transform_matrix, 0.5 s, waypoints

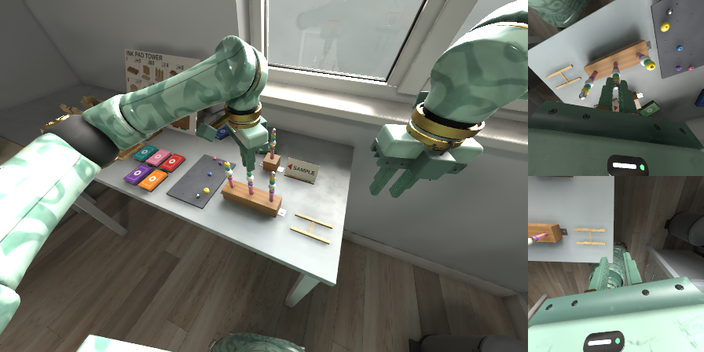R 440 -188 212, 0 1 -100, 0 -100 -1, 26. L 513 94 168, 1 0 -100, 78 63 0, 11. Base. Camera 206 11 475, 66 9 -74, 14 -99 0
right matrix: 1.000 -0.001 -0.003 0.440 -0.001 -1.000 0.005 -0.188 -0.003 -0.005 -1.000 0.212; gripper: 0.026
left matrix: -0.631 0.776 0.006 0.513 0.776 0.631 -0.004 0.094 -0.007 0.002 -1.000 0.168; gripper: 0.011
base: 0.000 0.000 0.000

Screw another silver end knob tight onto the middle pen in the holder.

left matrix: 0.088 0.996 0.005 0.513 0.996 -0.088 -0.006 0.095 -0.005 0.005 -1.000 0.168; gripper: 0.026
